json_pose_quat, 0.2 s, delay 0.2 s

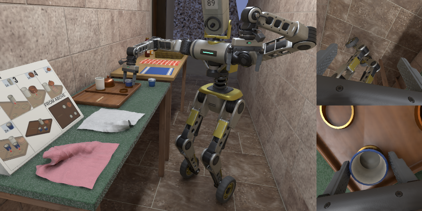R 398 -427 41, 20 5 -98, 25 -97 0, 68. L 350 350 273, 0 0 -100, 71 -71 0, 110. Base. Camera 1247 798 480, -63 -68 -38, -74 67 1
{"right": {"position": [0.398, -0.427, 0.041], "rotation": [0.012, -0.986, -0.128, -0.103], "gripper": 0.068}, "left": {"position": [0.350, 0.350, 0.273], "rotation": [0.001, 0.924, 0.383, 0.002], "gripper": 0.110}, "base": [0.000, 0.000, 0.000]}

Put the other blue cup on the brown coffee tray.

{"right": {"position": [0.388, -0.422, 0.092], "rotation": [0.015, -0.987, -0.128, -0.101], "gripper": 0.072}}
